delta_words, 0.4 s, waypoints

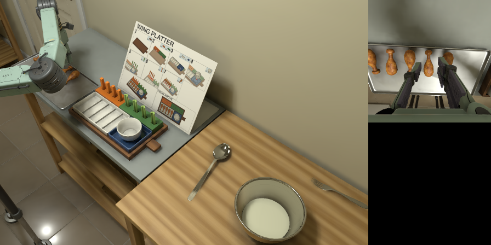R -533 949 1264, 0 100 -1, 77 -1 -64, 38. Base. Camera 1035, 0 74 68, 100 0 0

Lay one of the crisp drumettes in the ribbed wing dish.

R left 3 down 57 tipaway 1 ccw 1 B500500500
